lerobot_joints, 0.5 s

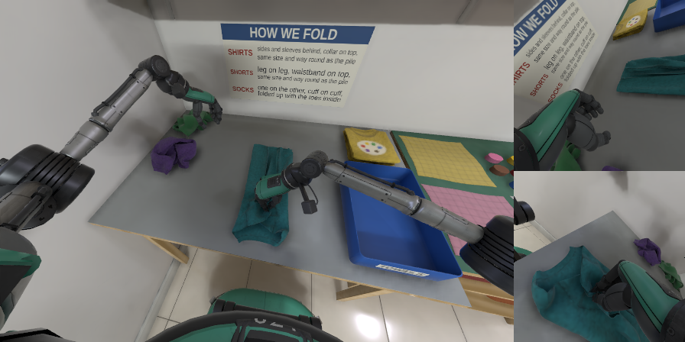R joints 59 34 -74 102 80 -58 -37, 401 28 29, 1 1 -100, -8 100 0, 0, tips 14 39 125, 21 50 125, 2 48 126, -13 47 122, -28 49 110. L joints 66 42 -42 69 78 -73 -32, 635 266 166, 0 0 -100, -71 71 0, 36, tips 15 -21 124, 21 -72 125, 4 -73 125, -12 -73 121, -27 -75 109. Torso joints 253. Base. Head 9 43. Camera 131 13 522, 64 11 -76, 15 -99 -2
{"right_j1.pos": 59.2, "right_j2.pos": 33.5, "right_j3.pos": -74.2, "right_j4.pos": 101.6, "right_j5.pos": 79.5, "right_j6.pos": -58.1, "right_j7.pos": -37.2, "right_grip.pos": 0, "right_thumb_x.pos": 14.0, "right_thumb_y.pos": 39.4, "right_thumb_z.pos": 124.9, "right_index_x.pos": 21.3, "right_index_y.pos": 49.5, "right_index_z.pos": 125.4, "right_middle_x.pos": 1.9, "right_middle_y.pos": 48.2, "right_middle_z.pos": 125.7, "right_ring_x.pos": -12.6, "right_ring_y.pos": 47.2, "right_ring_z.pos": 121.7, "right_little_x.pos": -27.9, "right_little_y.pos": 48.5, "right_little_z.pos": 109.7, "left_j1.pos": 66.3, "left_j2.pos": 41.7, "left_j3.pos": -42.0, "left_j4.pos": 68.6, "left_j5.pos": 78.2, "left_j6.pos": -73.0, "left_j7.pos": -32.1, "left_grip.pos": 38, "left_thumb_x.pos": 15.5, "left_thumb_y.pos": -21.4, "left_thumb_z.pos": 124.4, "left_index_x.pos": 21.0, "left_index_y.pos": -72.4, "left_index_z.pos": 125.3, "left_middle_x.pos": 3.7, "left_middle_y.pos": -72.6, "left_middle_z.pos": 125.2, "left_ring_x.pos": -12.1, "left_ring_y.pos": -72.5, "left_ring_z.pos": 121.4, "left_little_x.pos": -27.3, "left_little_y.pos": -75.1, "left_little_z.pos": 109.0, "t1.pos": 253.0, "forward.pos": 0.0, "left.pos": 0.0, "turn_left.pos": 0.0, "pan.pos": 8.7, "tilt.pos": 43.0}

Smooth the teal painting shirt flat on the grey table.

{"right_j1.pos": 58.7, "right_j2.pos": 33.6, "right_j3.pos": -74.4, "right_j4.pos": 101.4, "right_j5.pos": 79.3, "right_j6.pos": -57.7, "right_j7.pos": -37.6, "right_grip.pos": 0, "right_thumb_x.pos": 18.0, "right_thumb_y.pos": 60.9, "right_thumb_z.pos": 114.9, "right_index_x.pos": 19.8, "right_index_y.pos": 41.0, "right_index_z.pos": 120.9, "right_middle_x.pos": 4.4, "right_middle_y.pos": 46.8, "right_middle_z.pos": 123.2, "right_ring_x.pos": -13.1, "right_ring_y.pos": 53.7, "right_ring_z.pos": 122.2, "right_little_x.pos": -28.9, "right_little_y.pos": 55.1, "right_little_z.pos": 110.2, "left_j1.pos": 66.3, "left_j2.pos": 41.6, "left_j3.pos": -42.1, "left_j4.pos": 68.6, "left_j5.pos": 78.2, "left_j6.pos": -73.0, "left_j7.pos": -32.1, "left_grip.pos": 38, "left_thumb_x.pos": 15.4, "left_thumb_y.pos": -21.5, "left_thumb_z.pos": 124.4, "left_index_x.pos": 20.9, "left_index_y.pos": -72.7, "left_index_z.pos": 125.1, "left_middle_x.pos": 3.7, "left_middle_y.pos": -72.7, "left_middle_z.pos": 125.2, "left_ring_x.pos": -13.0, "left_ring_y.pos": -72.3, "left_ring_z.pos": 121.7, "left_little_x.pos": -27.4, "left_little_y.pos": -75.2, "left_little_z.pos": 109.0, "t1.pos": 253.0, "forward.pos": -0.1, "left.pos": 0.0, "turn_left.pos": 0.0, "pan.pos": 8.5, "tilt.pos": 43.0}
